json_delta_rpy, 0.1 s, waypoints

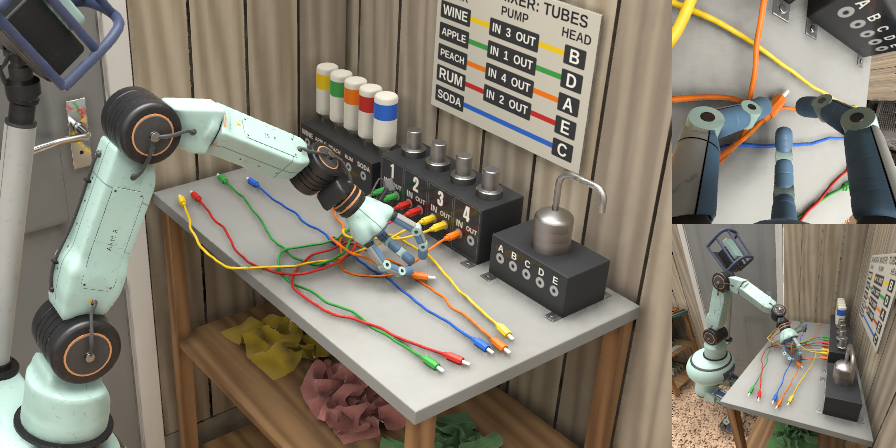R 580 -148 46, 54 -49 -69, -34 -87 36, 27, tips 0 -21 147, 18 10 146, -19 11 146. Base. Camera -453 -1343 975, 51 71 -48, 82 -58 1

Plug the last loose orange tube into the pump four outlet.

{"arm": {"position": {"x": 5.3, "y": -9.9, "z": -5.0}, "rotation": {"roll": 0.0, "pitch": 0.0, "yaw": 1.5}, "thumb": {"thumb_x": 0.0, "thumb_y": -0.4, "thumb_z": -0.2}, "index": {"index_x": 0.4, "index_y": 0.0, "index_z": 0.5}, "middle": {"middle_x": -0.9, "middle_y": 0.4, "middle_z": 0.6}}, "base": {"forward": -0.2, "left": 0.3, "turn_left": 0.0}}
